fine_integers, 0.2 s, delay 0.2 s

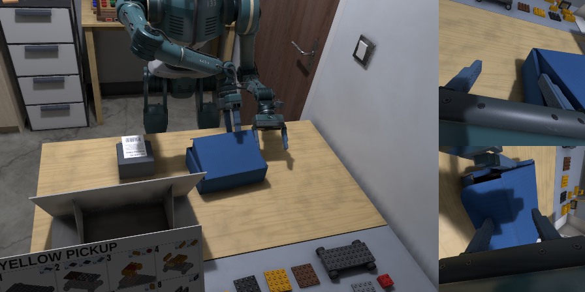R 449 107 145, 63 10 -77, 76 13 64, 67. L 497 250 92, 87 -3 -50, -2 -100 3, 100. Base. Camera 1382 -255 926, -71 24 -66, 22 97 12
44859,10651,14516,16818,19790,7111,6691,49732,24994,9177,26869,42,15602,9976,0,0,0

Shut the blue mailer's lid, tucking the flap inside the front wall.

46286,10811,14613,17088,20061,6667,6628,49542,25081,7642,27497,-348,15142,9993,-8,-6,0
